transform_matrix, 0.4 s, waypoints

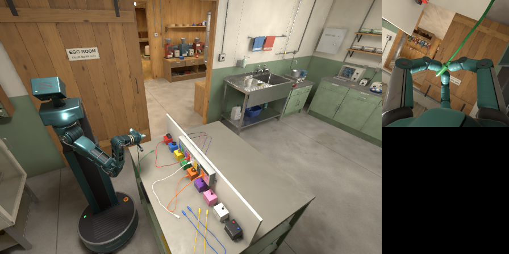R 137 383 1178, -83 34 -45, -39 -92 1, 14, tips 0 -17 136, 13 7 136, -12 7 135. Base. Camera 1198 197 1943, -71 43 -56, 50 87 3
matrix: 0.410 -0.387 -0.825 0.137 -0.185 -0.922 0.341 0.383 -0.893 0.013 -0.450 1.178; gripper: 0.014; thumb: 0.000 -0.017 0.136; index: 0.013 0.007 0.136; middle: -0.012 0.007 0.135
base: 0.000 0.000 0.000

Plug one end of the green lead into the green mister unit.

matrix: 0.553 -0.649 -0.523 0.153 -0.516 -0.759 0.396 0.473 -0.655 0.051 -0.754 1.064; gripper: 0.001; thumb: 0.000 -0.013 0.134; index: 0.010 0.004 0.133; middle: -0.012 0.005 0.135
